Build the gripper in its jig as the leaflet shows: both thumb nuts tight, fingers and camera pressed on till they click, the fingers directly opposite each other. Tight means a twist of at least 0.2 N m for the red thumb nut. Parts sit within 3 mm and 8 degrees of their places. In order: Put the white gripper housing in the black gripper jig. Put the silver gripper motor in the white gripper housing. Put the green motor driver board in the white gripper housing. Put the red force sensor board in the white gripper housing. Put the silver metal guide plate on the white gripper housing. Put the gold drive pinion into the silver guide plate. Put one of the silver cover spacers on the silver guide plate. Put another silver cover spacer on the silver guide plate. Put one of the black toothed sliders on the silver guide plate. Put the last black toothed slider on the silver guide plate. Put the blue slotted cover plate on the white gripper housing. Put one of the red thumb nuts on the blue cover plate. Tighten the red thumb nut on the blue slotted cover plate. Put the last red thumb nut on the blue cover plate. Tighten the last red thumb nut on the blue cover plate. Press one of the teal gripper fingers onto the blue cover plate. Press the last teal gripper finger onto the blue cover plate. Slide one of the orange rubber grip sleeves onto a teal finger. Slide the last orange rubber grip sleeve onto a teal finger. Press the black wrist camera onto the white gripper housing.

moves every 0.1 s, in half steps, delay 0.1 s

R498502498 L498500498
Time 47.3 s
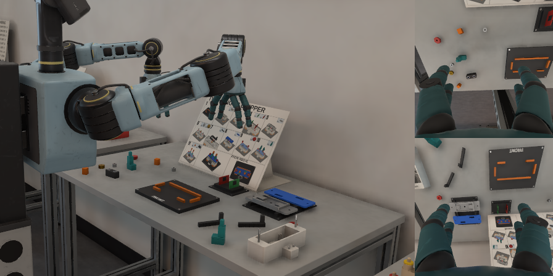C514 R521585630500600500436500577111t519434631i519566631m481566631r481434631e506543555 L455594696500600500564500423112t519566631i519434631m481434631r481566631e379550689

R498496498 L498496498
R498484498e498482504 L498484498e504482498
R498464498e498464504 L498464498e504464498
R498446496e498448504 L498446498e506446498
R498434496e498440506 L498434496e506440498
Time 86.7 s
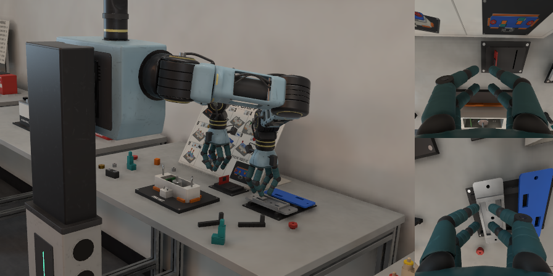C514 R553640624499600500579501562014t519485631i519515631m481515631r481485631e554555554 L515635671499600499568500427016t518516631i519484631m481485631r481516631e444557684

L537508489
R510502495500492498500 L525506492
hold
hold
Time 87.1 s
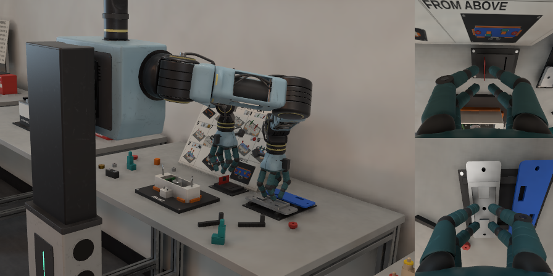C514 R557641622500600500573500568014t519485631i519515631m481515631r481485631e554555552 L520636670499600499568500427016t518516631i519484631m481485631r481516631e448558681

hold
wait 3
R496500500 L496502502
R496500502
hold
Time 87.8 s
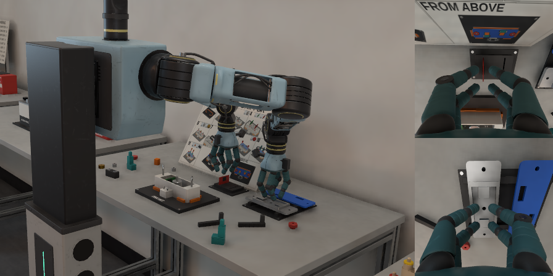C514 R557641622500600500573500568014t519485631i519515631m481515631r481485631e554555552 L521637670500600499568500427016t518516631i519484631m481485631r481516631e448558680

L496500502
hold
hold
hold
L498518500
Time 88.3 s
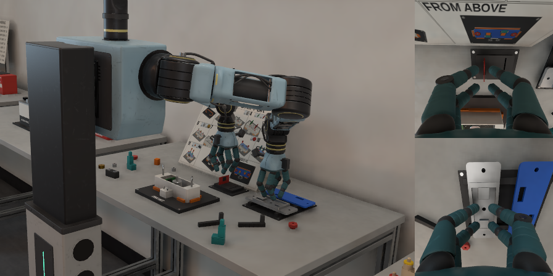C514 R557641623500600500573500568014t519485631i519515631m481515631r481485631e554555553 L520636670500600499568500427016t518516631i519484631m481485631r481516631e448558680

L500536498
L500544498
L500540498502500498500
L498526500
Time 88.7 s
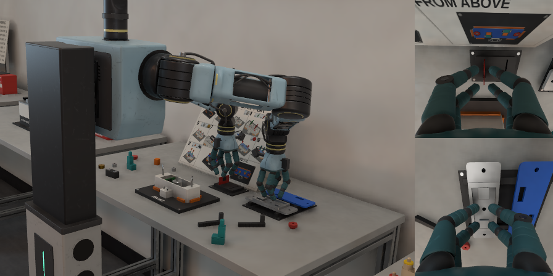C514 R557641623500600500573500568014t519485631i519515631m481515631r481485631e554555553 L521640670499600499568500427016t518516631i519484631m481485631r481516631e449560679

hold
hold
hold
hold
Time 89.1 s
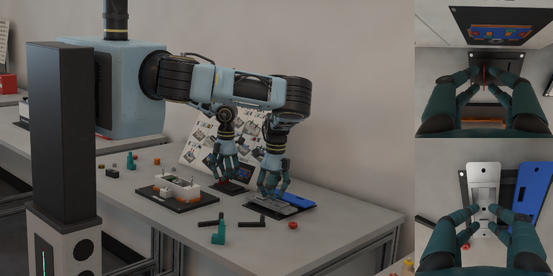C514 R557641623500600500573500568014t519485631i519515631m481515631r481485631e554555553 L521643670500600500569500427016t518516631i519484631m481485631r481516631e449561679

Lt500495500i500505500m500504500r500495500
L500502498
Lt500495500i500505500r500495500
Lt500495500i500505500m500504500r500495500
L498502500t500495500i500505500m500504500r500495500
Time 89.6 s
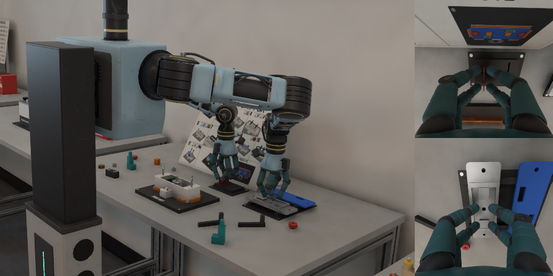C514 R557641623500600500573500568014t519485631i519515631m481515631r481485631e554555553 L521644670500600500568500427006t518511631i519489631m481488631r481511631e449561678

Lt500495500i500505500m500504500r500495500
Lt500496500i500505500m500504500r500495500
L496498500t500499499i500501499m500499500r500498499
L496484500t500492496i500513494m500511495r500488494
